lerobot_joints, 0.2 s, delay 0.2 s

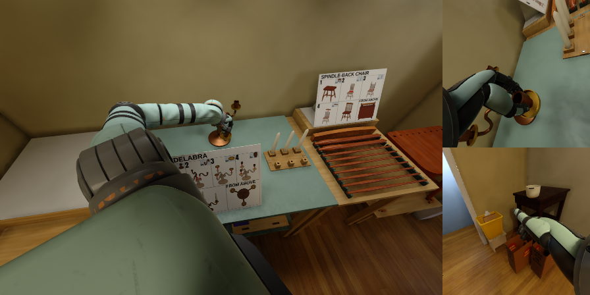R joints -28 44 44 99 55 -53 89, 277 -707 337, 74 6 -67, 8 -100 0, 0, tips 54 81 67, 19 68 88, 4 70 94. L joints 1 70 -19 93 54 -52 60, 404 528 199, -1 2 -100, -93 -37 0, 24, tips 14 -21 105, 20 -57 105, 5 -58 105. Torso joints 418. Base. Head 54 50. Camera 37 62 787, 37 52 -77, 81 -59 0
{"right_j1.pos": -27.6, "right_j2.pos": 44.1, "right_j3.pos": 44.0, "right_j4.pos": 98.7, "right_j5.pos": 55.4, "right_j6.pos": -53.4, "right_j7.pos": 89.0, "right_grip.pos": 0, "right_thumb_x.pos": 54.4, "right_thumb_y.pos": 80.5, "right_thumb_z.pos": 67.3, "right_index_x.pos": 19.0, "right_index_y.pos": 67.9, "right_index_z.pos": 88.1, "right_middle_x.pos": 4.2, "right_middle_y.pos": 70.4, "right_middle_z.pos": 93.7, "left_j1.pos": 0.6, "left_j2.pos": 70.0, "left_j3.pos": -19.2, "left_j4.pos": 92.9, "left_j5.pos": 53.8, "left_j6.pos": -52.3, "left_j7.pos": 60.1, "left_grip.pos": 29, "left_thumb_x.pos": 13.6, "left_thumb_y.pos": -21.3, "left_thumb_z.pos": 104.8, "left_index_x.pos": 19.9, "left_index_y.pos": -56.8, "left_index_z.pos": 105.3, "left_middle_x.pos": 5.1, "left_middle_y.pos": -58.0, "left_middle_z.pos": 105.1, "t1.pos": 418.5, "forward.pos": 0.0, "left.pos": 0.0, "turn_left.pos": 0.0, "pan.pos": 54.0, "tilt.pos": 50.0}

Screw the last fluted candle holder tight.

{"right_j1.pos": -27.6, "right_j2.pos": 44.0, "right_j3.pos": 44.0, "right_j4.pos": 98.8, "right_j5.pos": 55.2, "right_j6.pos": -53.5, "right_j7.pos": 89.1, "right_grip.pos": 0, "right_thumb_x.pos": 54.0, "right_thumb_y.pos": 80.8, "right_thumb_z.pos": 67.1, "right_index_x.pos": 19.1, "right_index_y.pos": 68.0, "right_index_z.pos": 88.1, "right_middle_x.pos": 4.3, "right_middle_y.pos": 70.1, "right_middle_z.pos": 93.8, "left_j1.pos": 6.3, "left_j2.pos": 75.6, "left_j3.pos": -27.5, "left_j4.pos": 79.3, "left_j5.pos": 107.3, "left_j6.pos": -38.6, "left_j7.pos": -22.2, "left_grip.pos": 10, "left_thumb_x.pos": 12.0, "left_thumb_y.pos": -30.8, "left_thumb_z.pos": 101.9, "left_index_x.pos": 19.2, "left_index_y.pos": -52.5, "left_index_z.pos": 103.8, "left_middle_x.pos": 5.6, "left_middle_y.pos": -53.4, "left_middle_z.pos": 103.4, "t1.pos": 418.7, "forward.pos": -0.2, "left.pos": 0.0, "turn_left.pos": 0.0, "pan.pos": 53.9, "tilt.pos": 50.0}
